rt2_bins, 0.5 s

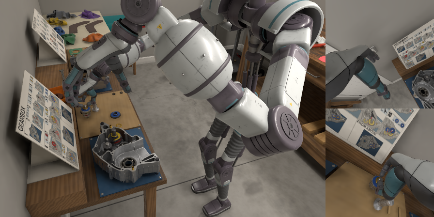R 781 -261 79, 5 0 -100, 100 0 5, 6, tips 24 39 134, 26 77 135, 9 54 93. L 730 302 522, 0 0 -100, -100 0 0, 119, tips 22 14 152, 30 -130 154, 6 -130 154. Base. Camera 773 870 895, -29 -74 -61, -94 35 3

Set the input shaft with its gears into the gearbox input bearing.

0 128 128 119 128 128 128 242 128 128 128 128 128 128 128 128 128 128 128 128 128 128 128 0 128 128 128 128 128 128 128 128 128 128 128 128
